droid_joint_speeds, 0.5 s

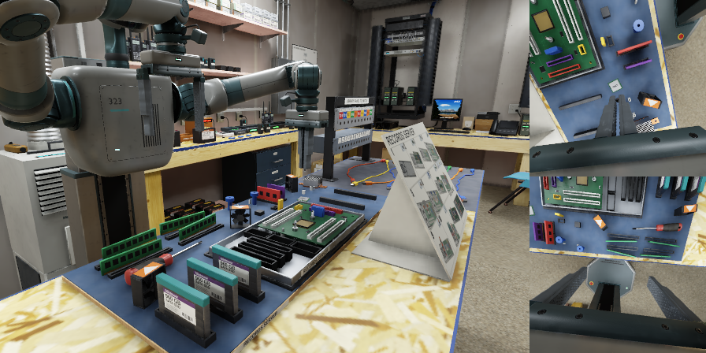R joints 109 19 -72 127 -61 97 -67, 361 -29 255, 0 0 -100, 0 -100 0, 128. L joints 121 62 -117 123 102 -84 141, 487 347 123, 0 1 -100, -100 10 0, 7. Torso joints 634. Camera 993 -475 325, -61 75 -24, 78 63 0

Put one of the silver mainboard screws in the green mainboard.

[0.00, -0.01, 0.00, 0.00, 0.00, 0.00, 0.01, 0.00, -0.23, -0.40, 0.01, -0.18, -0.08, 0.23, 0.25, 1.00, 0.001]
